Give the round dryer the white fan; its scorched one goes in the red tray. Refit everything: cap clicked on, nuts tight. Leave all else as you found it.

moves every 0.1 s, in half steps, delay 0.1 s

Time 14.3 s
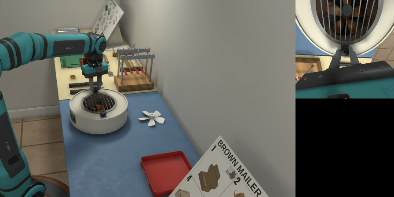C532 R448686556500600501430500428026

R498498497499358498500
R498496496500358500500
R498496499500358500500
R498496498500358500500
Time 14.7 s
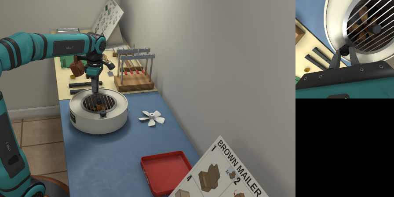C532 R448686556500600500506500400026

R498498498500372500510
R499498497500448500500
R498498499500538500500
R498498499500608500500
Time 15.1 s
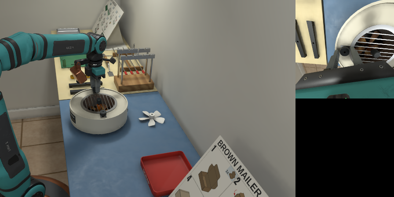C532 R448686556500600500559501419036

R498496499500636500500
R499496497500642500500
R498498498500642500500
R498498498500642500500
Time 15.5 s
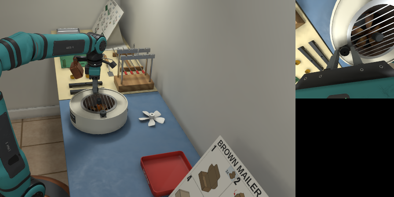C532 R448686556500600500488500401036

R498498498502642500500
R497498499502644499500
R498498497502644499500
R499498499500642500500
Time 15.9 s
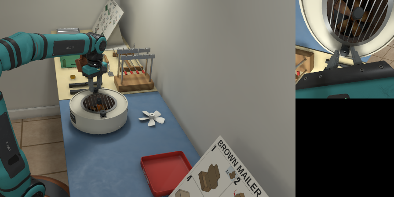C532 R448686556500600500419500442036

R498496499500642500500
R498496499500642500500
R498498498502642500500
R498498498502642500500
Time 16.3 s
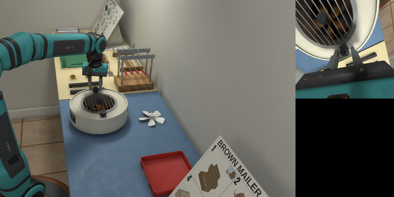C532 R448686556500600500402500521036

R497498497502642499500
R497498499500644500500
R499498498500644500500
R498498499500642500500
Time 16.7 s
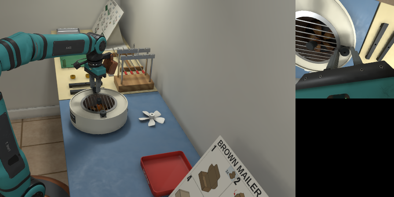C532 R448686556500600501449499586036

R499496497500642500500
R498496498500642500500
R498498498500642500500
R498498498500642500500
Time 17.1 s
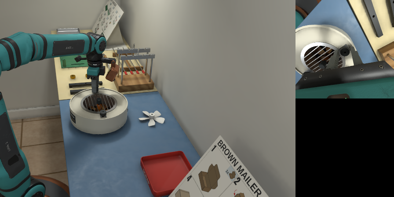C532 R448686556500600501529499596036

R497498499500642500500
R497498499500644500500
R499498499500644500500
R498498499500644500500
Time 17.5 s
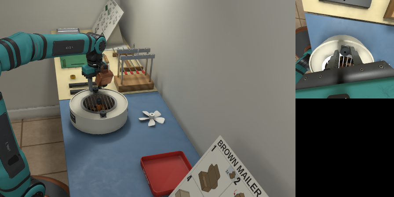C532 R448686556500600500590499543036

R499498497499634502500
R498498498500596502500
R498498498500552502500
hold
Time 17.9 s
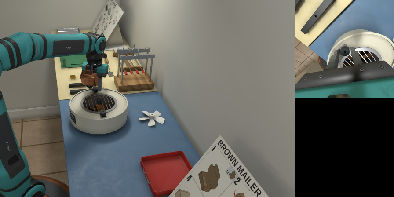C532 R448686556500600500597500475036

hold
hold
hold
R499496498502454499481
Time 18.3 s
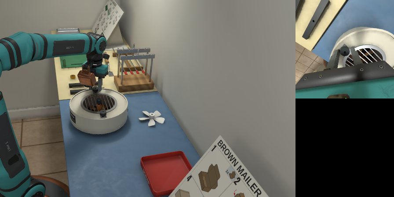C532 R448686556500600500596500471036

R499496498501408498500
R500496498500370498500
R498498498500360498500
R498498498500358498500
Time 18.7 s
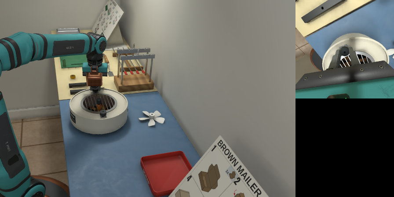C532 R448686556500600500595500531027

R498498499501358498500
R498498499501356498500
R497498497501356499500
R498498497502356499500
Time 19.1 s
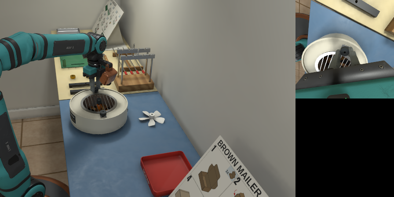C532 R448686556500600500541500591027

R497498499501358497500
R498498498502358498500
R498498498500358498500
R496498497500358500500
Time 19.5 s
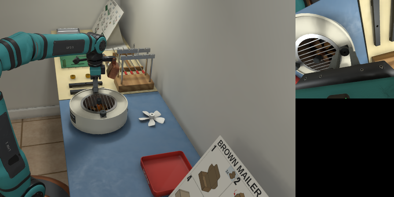C532 R448686556500600500461500592027

R497498497500358500500
R497498498500356500500
R497498497500356500500
R498498497500356500500
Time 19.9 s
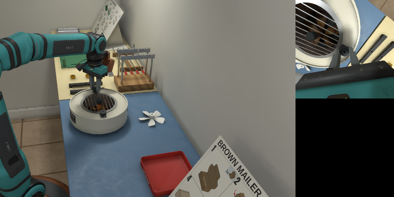C532 R448686556500600500406500533027

R497498497500358500500
R498498498500358500500
R498498498500358500500
R499498498500358500500
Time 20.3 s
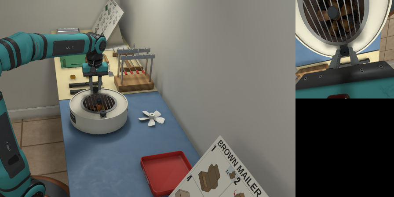C532 R448686556500600501412500453027

R497498496500358500500
R497498497498356499500
R498498497499356498500
R499498498499356498500
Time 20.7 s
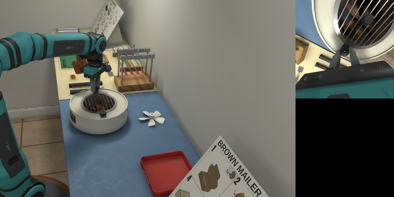C532 R448686556500600500475500403027

R498498499500358500500
R498498498500358500500
R498498498500372500510
R499498497500444500509
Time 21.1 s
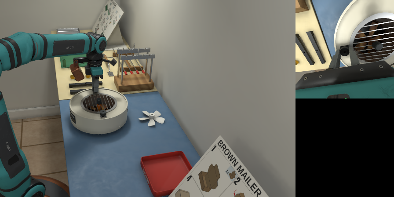C532 R448686556500600500553500415030

R498498499500530500500
R498496499500596500500
R498496499500622500500
R499498497500628500500
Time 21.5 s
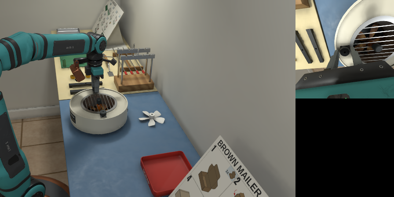C532 R448686556500600500524500403036

R499498498500630500500
R498498498500630500500
R498498498502630500500
R497498499502630499500
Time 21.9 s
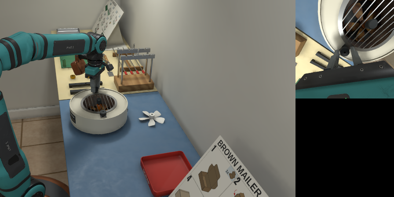C532 R448686556500600500451500413036

R496498497502630499500
R497496497500628500500
R498496499500628500500
R498498499500628500500
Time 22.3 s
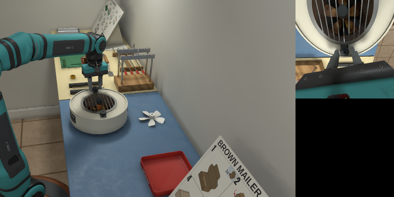C532 R448686556500600500405500469036

R498498499500630500500
R498498498500630500500
R498498498502630500500
R498498499502630500500
